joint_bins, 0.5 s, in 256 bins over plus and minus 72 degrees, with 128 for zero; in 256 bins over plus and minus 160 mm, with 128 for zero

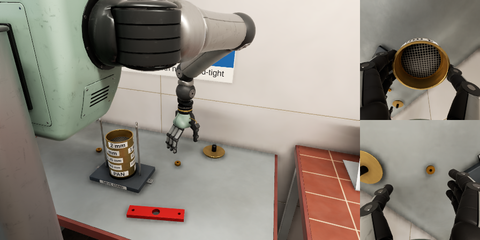R joints 90 23 -125 86 -54 2 9, 540 -154 102, 0 1 -100, -82 57 1, 109, tips 0 -64 145, 23 62 147, 0 63 147, -23 62 147. L joints 113 58 -121 117 -76 5 1, 458 322 280, -1 2 -100, 83 56 1, 96, tips 0 59 145, 23 -50 147, 0 -55 146, -23 -50 147. Torso joints 861. Base. Camera -329 -433 650, 85 29 -43, 33 -94 1

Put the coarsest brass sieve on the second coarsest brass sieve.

128 128 128 128 128 128 128 220 128 128 128 128 128 128 128 128 128 128 128 128 134 104 135 147 133 136 170 164 128 128 128 128 128 128 128 128 128 128 128 128 128 128 128 128
